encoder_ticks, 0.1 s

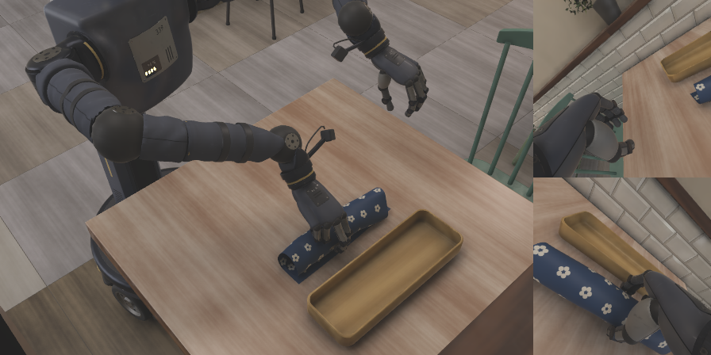R joints 104 20 -121 85 -121 61 -85, 667 -105 787, 9 -2 -100, 96 -25 9, 53, tips 15 11 125, 24 79 126, 6 79 126, -10 40 65, -21 39 60. L joints 95 48 -89 99 56 -66 58, 649 214 896, 17 0 -99, -99 0 -17, 31, tips 15 -24 125, 21 -69 125, 4 -69 125, -13 -70 121, -28 -72 109. Torso joints 527. Base. Camera 1022 -736 1730, -43 53 -73, 81 59 -5
3227,2277,676,3018,675,2742,1076,53,15,11,125,24,79,126,6,79,126,-10,40,65,-21,39,60,3127,2596,1036,3176,2680,1297,2708,31,15,-24,125,21,-69,125,4,-69,125,-13,-70,121,-28,-72,109,527,0,0,2048

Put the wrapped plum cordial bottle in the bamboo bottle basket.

3224,2278,675,3018,674,2739,1079,38,15,9,125,24,78,126,6,76,126,-10,40,66,-21,39,60,3127,2595,1036,3175,2680,1297,2708,31,15,-23,125,21,-69,125,4,-69,125,-13,-70,121,-28,-72,109,527,0,0,2048
